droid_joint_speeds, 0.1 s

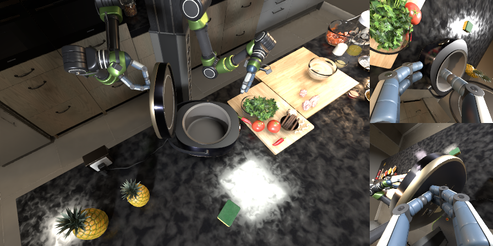R joints -17 53 94 91 -106 108, 563 138 457, 6 75 -66, 76 -47 -46, 0, tips 0 -3 144, 12 5 146, -12 5 146. L joints 78 10 131 84 -105 140, 332 510 243, 55 -17 -82, 79 -23 57, 34, tips 0 26 146, 12 -25 146, -12 -25 146. Torso joints 683. Camera 991 412 967, -49 -17 -86, -23 97 -6

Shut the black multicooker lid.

[-0.38, 0.20, -0.35, -0.26, 0.12, -0.01, 1.00, 0.000, 0.000, 0.000, 0.000, 0.000, 0.000, 0.000, 0.000, 0.000, 0.00, 0.00, -0.01, 0.00, 0.00, -0.01, 0.73, 0.000, 0.000, 0.000, 0.000, 0.000, 0.000, 0.000, 0.000, 0.000, 0.000]
